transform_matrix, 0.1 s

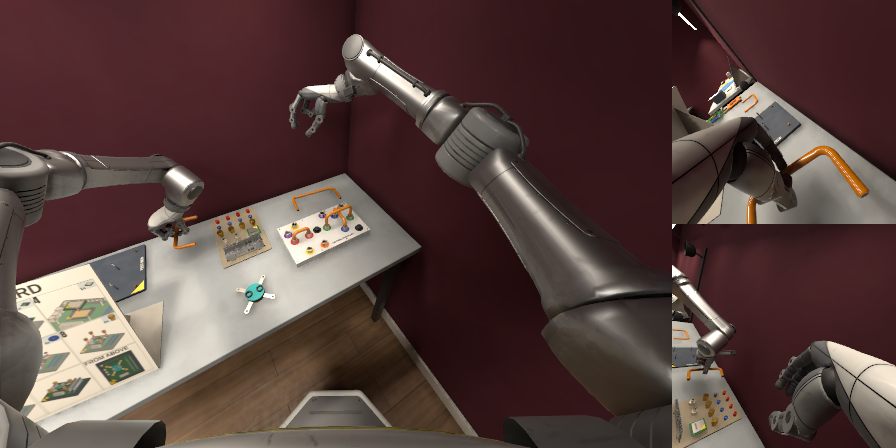R 802 96 1159, -9 44 -90, 43 83 36, 29, tips 15 28 135, 25 73 136, 7 73 135, -11 44 71. L 630 539 865, 1 4 -100, 36 -93 -3, 0, tips 18 -41 122, 19 -63 123, 7 -48 68, -11 -46 60. Base. Camera 137 2 1456, 68 -1 -74, -1 -100 0
right matrix: -0.900 0.427 -0.091 0.802 0.349 0.829 0.436 0.096 0.262 0.361 -0.895 1.159; gripper: 0.029; thumb: 0.015 0.028 0.135; index: 0.025 0.073 0.136; middle: 0.007 0.073 0.135; ring: -0.011 0.044 0.071
left matrix: 0.934 0.357 0.014 0.630 0.357 -0.933 0.039 0.539 0.027 -0.032 -0.999 0.865; gripper: 0.000; thumb: 0.018 -0.041 0.122; index: 0.019 -0.063 0.123; middle: 0.007 -0.048 0.068; ring: -0.011 -0.046 0.060
base: 0.000 0.000 0.000

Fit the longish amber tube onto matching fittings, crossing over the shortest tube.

right matrix: -0.900 0.427 -0.091 0.802 0.349 0.829 0.437 0.097 0.262 0.361 -0.895 1.159; thumb: 0.015 0.028 0.134; ring: -0.011 0.044 0.072
left matrix: 0.968 0.249 0.021 0.640 0.246 -0.964 0.097 0.503 0.045 -0.089 -0.995 0.891; thumb: 0.019 -0.052 0.117; index: 0.021 -0.053 0.118
